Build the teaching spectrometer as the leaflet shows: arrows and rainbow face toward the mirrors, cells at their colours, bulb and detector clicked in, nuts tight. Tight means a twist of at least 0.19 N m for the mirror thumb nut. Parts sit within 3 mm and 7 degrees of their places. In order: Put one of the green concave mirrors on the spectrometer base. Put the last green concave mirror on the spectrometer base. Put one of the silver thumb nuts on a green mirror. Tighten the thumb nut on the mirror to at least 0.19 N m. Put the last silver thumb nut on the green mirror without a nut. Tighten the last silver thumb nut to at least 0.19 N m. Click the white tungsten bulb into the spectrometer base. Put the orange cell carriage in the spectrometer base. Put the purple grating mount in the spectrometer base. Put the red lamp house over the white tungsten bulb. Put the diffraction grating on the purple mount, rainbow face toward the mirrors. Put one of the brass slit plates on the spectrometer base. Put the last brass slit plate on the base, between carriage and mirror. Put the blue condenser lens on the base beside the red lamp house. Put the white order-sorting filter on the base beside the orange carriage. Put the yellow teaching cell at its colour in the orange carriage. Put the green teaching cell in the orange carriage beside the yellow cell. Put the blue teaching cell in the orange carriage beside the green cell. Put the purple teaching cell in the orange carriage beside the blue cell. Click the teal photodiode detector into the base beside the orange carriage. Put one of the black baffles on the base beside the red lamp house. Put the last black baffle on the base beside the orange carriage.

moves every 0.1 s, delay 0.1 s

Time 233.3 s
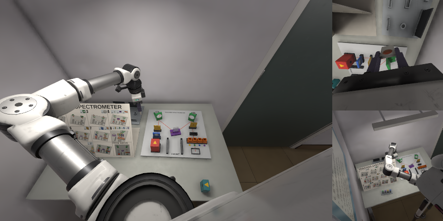C548 R467630370499600500487500599039e422555294 E480548

R559500480500540499500
R559500480500541499500
R559500481500541499500
R559500481499540500500
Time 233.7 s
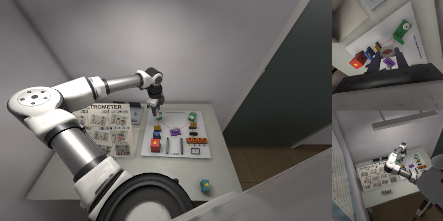C548 R493630362499600500547500588039e428555302 E480548

R559500480499540500500
R559500480500540500500
R558501480500540499500e528509528
R558504480500539499500e532511529
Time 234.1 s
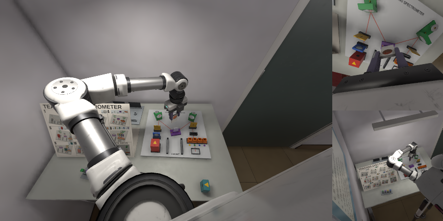C548 R518630353499600500589501545039e439557314 E480548

R556509481500537499500e536512529
R548519484500530500500
R537528487500521500500
R522528492500511499500
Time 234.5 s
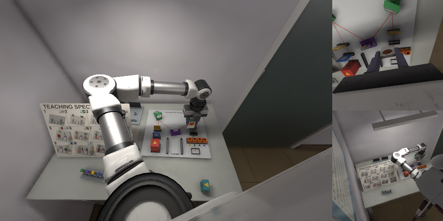C548 R539638346499600500600501501039e454563326 E480548

R509521496500504499500
R502512499500501500500
R501506500
hold
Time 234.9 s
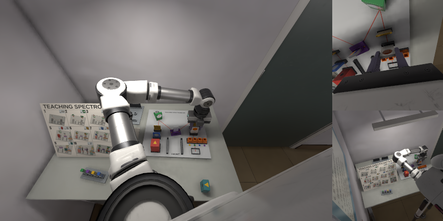C548 R542644346499600500600501497039e456566328 E480548

hold
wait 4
R500502501500500499500
R500504501
R500505500
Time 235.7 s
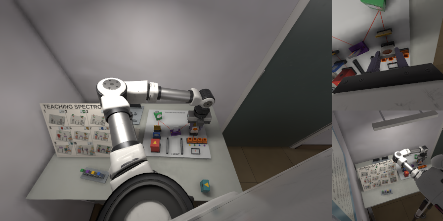C548 R542645346500600500600500498039e456567327 E480548

R500505500
R500506500
R500506500
R500506500
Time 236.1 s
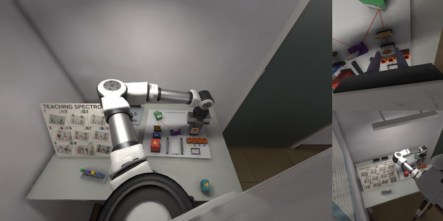C548 R542647346500600500600500498039e456568328 E480548

R500506500
R500505500
R500505500
R500505500
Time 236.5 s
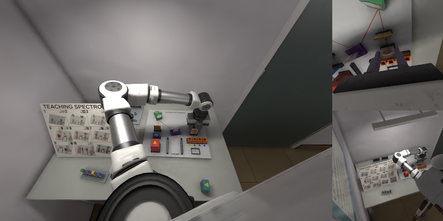C548 R542650346500600500600500498039e457570328 E480548

R500504500
R500500500
hold
hold
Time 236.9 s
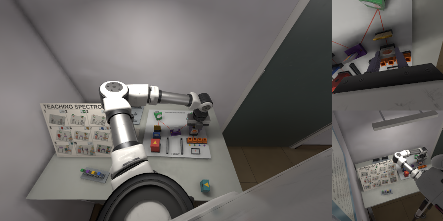C548 R542650346500600500600500498039e457570328 E480548

hold
hold
hold
R500500500500500500511
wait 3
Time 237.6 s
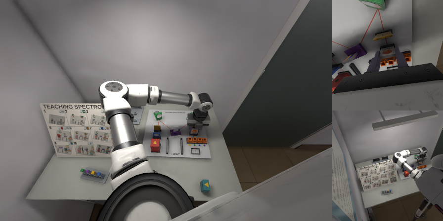C548 R542650346500600500600500498050e457570328 E480548

hold
hold
R500495500
R500485500
R496478499
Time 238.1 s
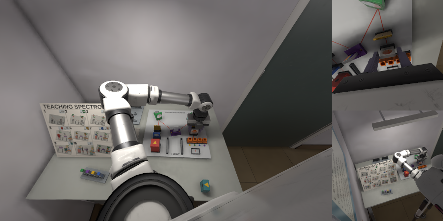C548 R542648346500600500600500498050e456568328 E480548

R488477497500501500500
R476481493500505500476
R460489489500511500500
R449495486500516499500
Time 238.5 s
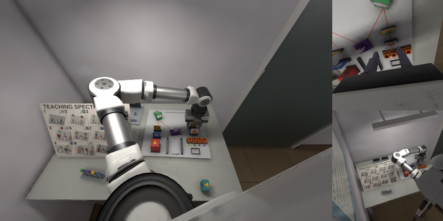C548 R534640344500600501600500492050e446563321 E480548

R443499484500520500500
R442500482500523500500
R442501481500525500500
R442501480500525500500e459501444
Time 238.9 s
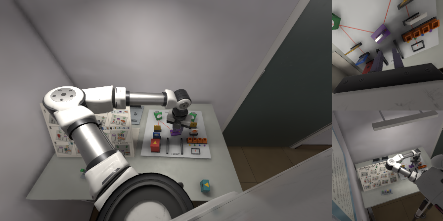C548 R510639336501600501592499462026e425562300 E480548

R442500479499524501500e463501441
R443500478499524501500
R444501476500524500500
R445501473500524500500
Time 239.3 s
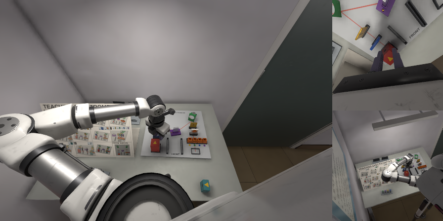C548 R485640326501600500573500431026e410562272 E480548

R446501472500525501500
R446501471500525501500
R446501470500525501500
R446500470500524501500
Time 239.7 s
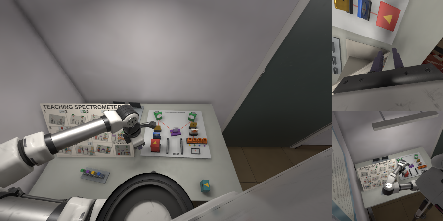C548 R461640313501600501543500410026e407561240 E480548

R447500470500524501500e511501435
R447501469500525500500e515505438
R447501469500525500500
R448503470500522501500
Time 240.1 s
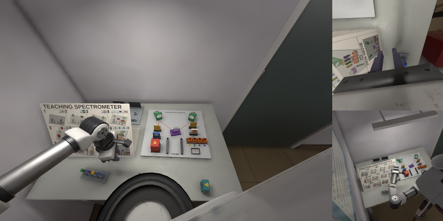C548 R438640300501600501508501400026e414562212 E480548

R451506472500518501500
R461509478499512501500
R476513486499506501500
R489513494
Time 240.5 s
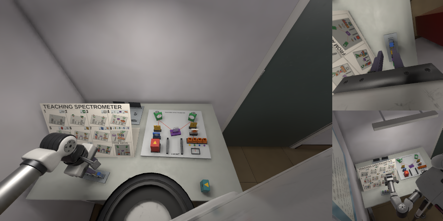C548 R420643289501600500485500401026e419563201 E480548

R496508498
R498502500500500500500
hold
R500500500
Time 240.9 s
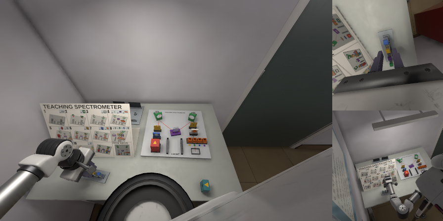C548 R418646288501600500484500401026e419564201 E480548

hold
hold
R499507500500501500500
R498513500
R498515501500501500500
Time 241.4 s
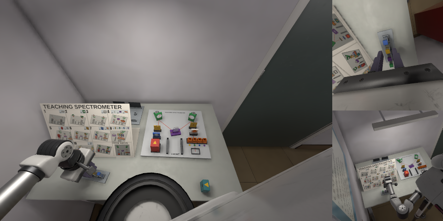C548 R417649288501600500483500401026e419566201 E480548

R500513500500501500483
R501508500
hold
hold
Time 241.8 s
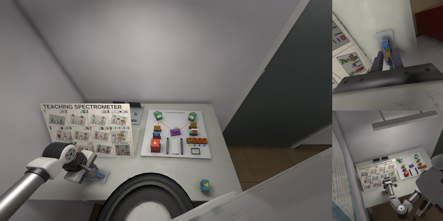C548 R417652288501600500482500402012e418568202 E480548

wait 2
R500499500500500500496
R499492500
R500483500
R503472501500499500500
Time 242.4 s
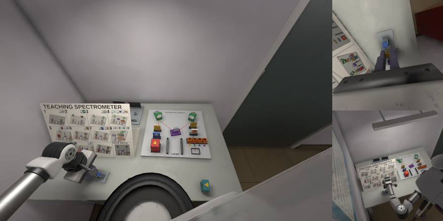C548 R417650288501600500482500402012e419566201 E480548

R507464504
R517461510500499500500
R529463516500499500500
R541471523500499500500
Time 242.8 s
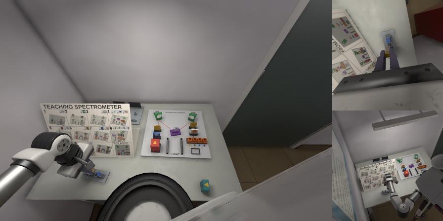C548 R423635291500600500484500401012e419557204 E480548

R549480528500498499500
R553489531500498499500
R554496532500498500500
R555499532500498500500
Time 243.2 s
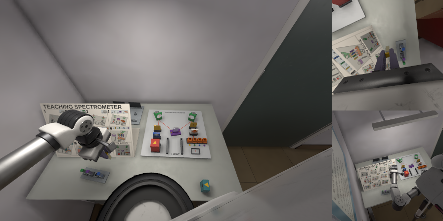C548 R444627303500600500486500401012e413551224 E480548

R555500531500498499500
R555500531501498499500
R556500530501498499500e498513573
R557500528500498500500e503516575
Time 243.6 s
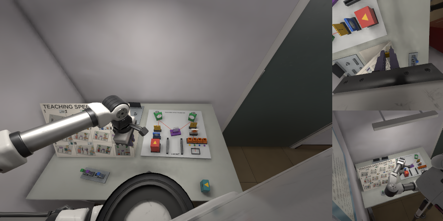C548 R467627317500600500490500401012e410550254 E480548

R558501526500498500500
R559500522500498500500
R560500519501498499500
R561500515501498499500
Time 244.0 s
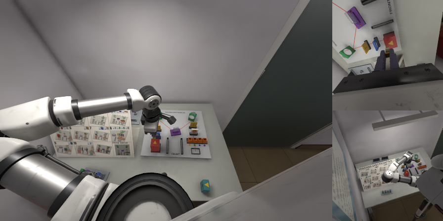C548 R493627328499600500493500400012e419550286 E480548

R562501511500498500500
R562503508500498500500
R561508506
R552519504501499499500
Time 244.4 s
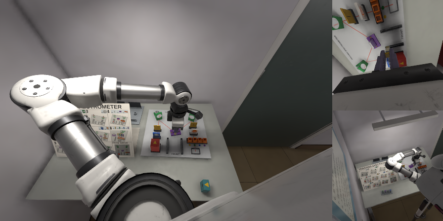C548 R520628333499600500496500400012e439549311 E480548

R541529503
R524528502500499499500
R510522501
R502513500
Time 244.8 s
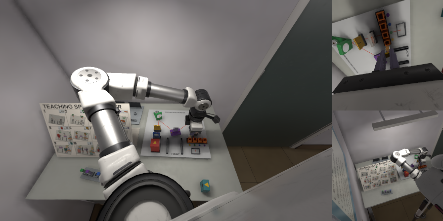C548 R535638334500600500497500400012e450555321 E480548

R500506500
hold
hold
hold
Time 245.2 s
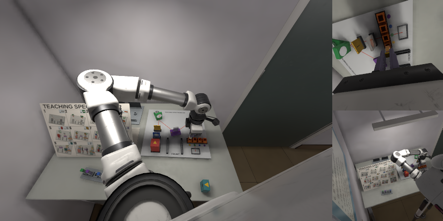C548 R535641334500600500497500400012e450556322 E480548

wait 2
R500501500
R500504500
R500506500
R500506500
R500505500
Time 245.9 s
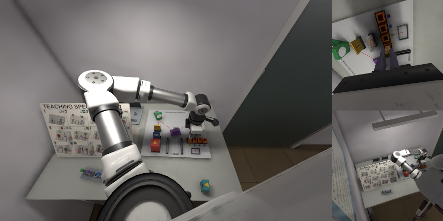C548 R535643334500600500497500400012e450557322 E480548

R500505500
R500506500
R500507500
R500506500
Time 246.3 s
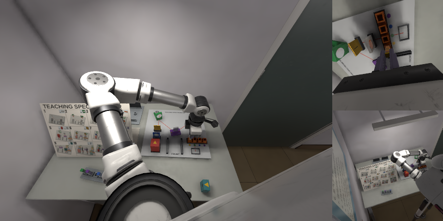C548 R535645334500600500497500400012e450558323 E480548

R500505500
R500505500
R500506500
R500504500
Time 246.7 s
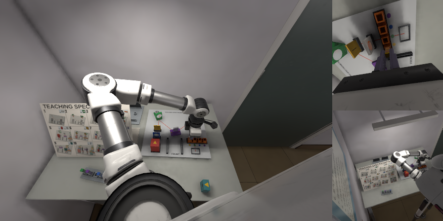C548 R535647334500600501497501400012e451559323 E480548

R500500500
hold
hold
hold
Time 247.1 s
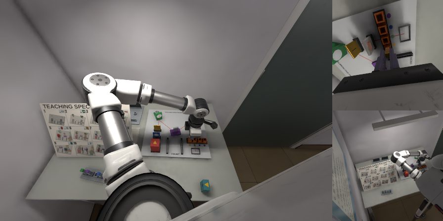C548 R535647334500600501497501400012e451559323 E480548

hold
hold
R500500500500500500511
hold
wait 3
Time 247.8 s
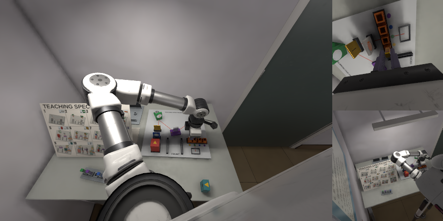C548 R535647334500600501497501400023e451559323 E480548

hold
R500497500
R499491500
R499486500
R500486500
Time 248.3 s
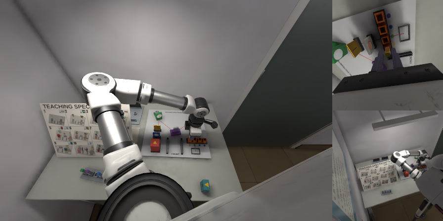C548 R535645334500600501497501400023e450557322 E480548

R501490500
R501495500
hold
hold
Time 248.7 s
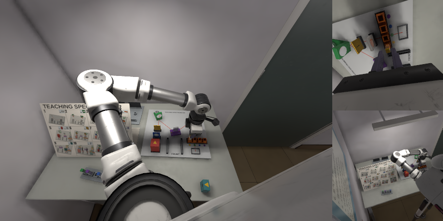C548 R535641334500600501497501400023e450556322 E480548

Re501494499
Re506482498
R500500500e510470496
Re513468495
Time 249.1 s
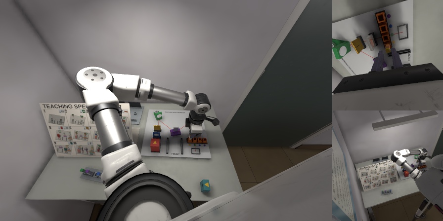C548 R535641334500600501497501400023e453549321 E480548

Re514471495
Re512476495
hold
hold
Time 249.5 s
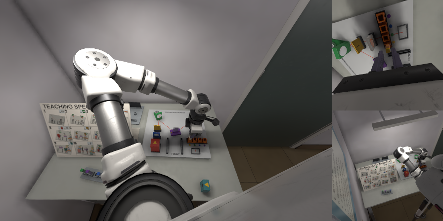C548 R535641334500600501497501400023e457539319 E480548

hold
R492492499500500500503e488502495
R483485499500501500500e473508489
R466487497e451523480
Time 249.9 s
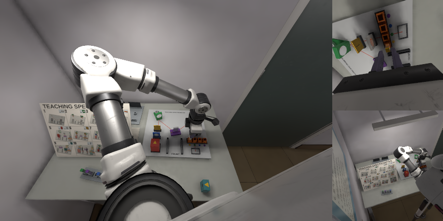C548 R533639334500600501497501400023e451541317 E480548

R450494496500501500500e437542471
R440498495500501500500e436538459
R437499494500502500500e445518448
R437500491
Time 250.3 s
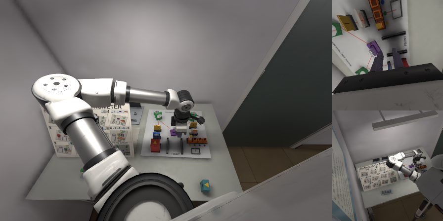C548 R511636332501600501495501400026e426554299 E480548

R437500488500502501500
R437500486500502501500
R438500483500502500500
R440500480500502500500
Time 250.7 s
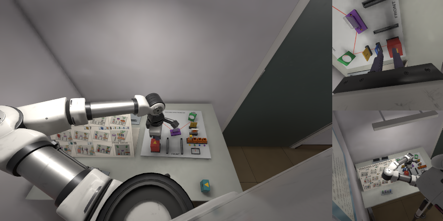C548 R484636326501600501492501400026e412553270 E480548

R441501477
R441501476499502501500
R441500475499502501500
R442500474500502501500
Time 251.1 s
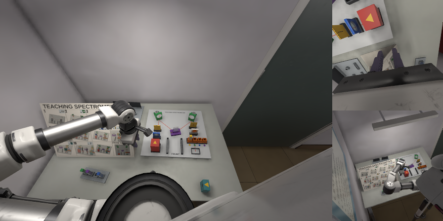C548 R458636316501600500489501401026e409553240 E480548

R442500474500502501500
R442501474
R441501474499502500500
R441501474
